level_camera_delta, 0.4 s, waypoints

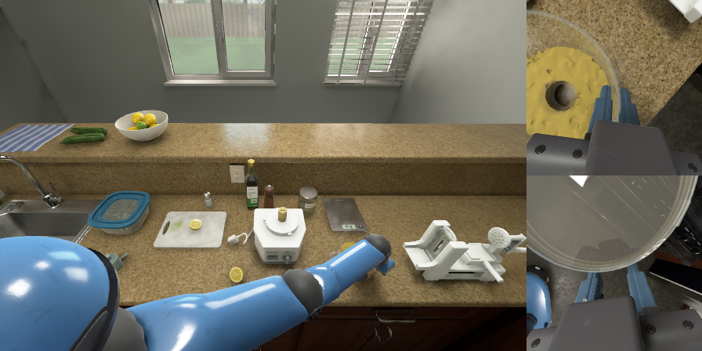R 637 631 -208, 43 90 -8, 68 -38 -63, 33. L 421 764 442, 40 88 26, 53 1 -85, 11. Base. Head 25 38. Camera 1768, 0 62 79, 100 0 0

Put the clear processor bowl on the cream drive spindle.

R500499500500500500468 L499475500498500499490 B500500500 E499500
